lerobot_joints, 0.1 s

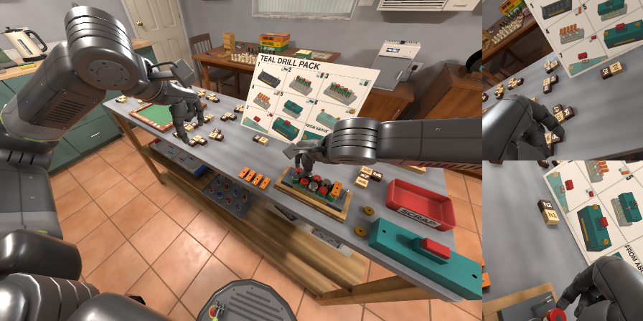R joints 123 28 -116 114 68 -53 74, 488 -33 29, 0 0 -100, 92 38 0, 11, tips 15 28 124, 15 65 125, 6 44 75, -10 40 66, -21 39 60. L joints 98 65 -55 127 79 -99 56, 421 261 170, 0 -1 -100, -100 1 0, 39, tips 15 -9 124, 15 -84 125, 6 -43 74, -10 -40 66, -21 -39 60. Torso joints 211. Base. Head 18 40. Camera 135 28 415, 64 24 -73, 31 -95 -4
{"right_j1.pos": 122.8, "right_j2.pos": 28.5, "right_j3.pos": -115.9, "right_j4.pos": 114.4, "right_j5.pos": 67.9, "right_j6.pos": -53.3, "right_j7.pos": 74.3, "right_grip.pos": 12, "right_thumb_x.pos": 15.3, "right_thumb_y.pos": 28.2, "right_thumb_z.pos": 124.1, "right_index_x.pos": 15.3, "right_index_y.pos": 64.9, "right_index_z.pos": 125.5, "right_middle_x.pos": 6.2, "right_middle_y.pos": 43.7, "right_middle_z.pos": 74.6, "right_ring_x.pos": -9.5, "right_ring_y.pos": 40.4, "right_ring_z.pos": 66.2, "right_little_x.pos": -21.4, "right_little_y.pos": 39.4, "right_little_z.pos": 59.7, "left_j1.pos": 97.8, "left_j2.pos": 65.2, "left_j3.pos": -54.8, "left_j4.pos": 126.9, "left_j5.pos": 79.4, "left_j6.pos": -99.1, "left_j7.pos": 56.1, "left_grip.pos": 41, "left_thumb_x.pos": 15.4, "left_thumb_y.pos": -9.4, "left_thumb_z.pos": 124.5, "left_index_x.pos": 15.4, "left_index_y.pos": -83.7, "left_index_z.pos": 125.5, "left_middle_x.pos": 6.2, "left_middle_y.pos": -43.4, "left_middle_z.pos": 74.0, "left_ring_x.pos": -10.1, "left_ring_y.pos": -40.0, "left_ring_z.pos": 66.0, "left_little_x.pos": -21.3, "left_little_y.pos": -38.9, "left_little_z.pos": 60.0, "t1.pos": 211.0, "forward.pos": 0.0, "left.pos": 0.0, "turn_left.pos": 0.0, "pan.pos": 18.0, "tilt.pos": 40.1}

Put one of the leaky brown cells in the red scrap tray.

{"right_j1.pos": 122.8, "right_j2.pos": 28.5, "right_j3.pos": -115.9, "right_j4.pos": 114.4, "right_j5.pos": 67.9, "right_j6.pos": -53.3, "right_j7.pos": 74.2, "right_grip.pos": 6, "right_thumb_x.pos": 15.3, "right_thumb_y.pos": 32.2, "right_thumb_z.pos": 124.1, "right_index_x.pos": 15.3, "right_index_y.pos": 59.9, "right_index_z.pos": 125.5, "right_middle_x.pos": 6.1, "right_middle_y.pos": 44.0, "right_middle_z.pos": 74.8, "right_ring_x.pos": -10.2, "right_ring_y.pos": 40.4, "right_ring_z.pos": 66.2, "right_little_x.pos": -20.8, "right_little_y.pos": 39.3, "right_little_z.pos": 59.7, "left_j1.pos": 97.8, "left_j2.pos": 65.2, "left_j3.pos": -54.8, "left_j4.pos": 126.9, "left_j5.pos": 79.4, "left_j6.pos": -99.2, "left_j7.pos": 56.1, "left_grip.pos": 41, "left_thumb_x.pos": 16.1, "left_thumb_y.pos": -10.0, "left_thumb_z.pos": 124.4, "left_index_x.pos": 15.4, "left_index_y.pos": -83.5, "left_index_z.pos": 125.5, "left_middle_x.pos": 6.3, "left_middle_y.pos": -43.5, "left_middle_z.pos": 73.9, "left_ring_x.pos": -10.1, "left_ring_y.pos": -39.6, "left_ring_z.pos": 65.7, "left_little_x.pos": -21.0, "left_little_y.pos": -38.8, "left_little_z.pos": 59.9, "t1.pos": 210.8, "forward.pos": 0.1, "left.pos": 0.2, "turn_left.pos": 0.0, "pan.pos": 18.0, "tilt.pos": 40.1}
